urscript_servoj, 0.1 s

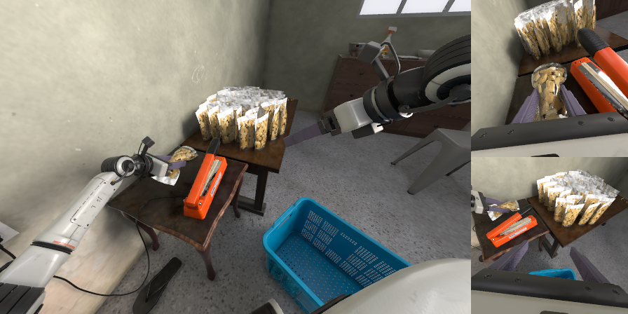R joints 45 111 -22 137 -88 58 37, 422 -358 781, 70 5 -71, 10 -99 3, 110. L joints 56 9 -44 57 -125 44 -27, 739 -6 563, 62 -55 -56, -73 -68 -13, 54. Torso joints 17. Head -23 38. Camera 150 -34 999, 73 -31 -61, -39 -92 0
servoj([0.7890, 1.9367, -0.3902, 2.3902, -1.5390, 1.0116, 0.6379]) # right
rq_move(36) # right
servoj([0.9746, 0.1508, -0.7662, 0.9875, -2.1882, 0.7619, -0.4700]) # left
rq_move(147) # left
set_torso([0.017])
set_head([-0.4012, 0.6603])

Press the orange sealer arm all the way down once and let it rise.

servoj([0.6400, 1.7502, -0.3446, 2.3554, -1.7732, 0.9737, 0.6859]) # right
rq_move(58) # right
servoj([0.9816, 0.2283, -0.7733, 1.0773, -2.0719, 0.8338, -0.6515]) # left
rq_move(150) # left
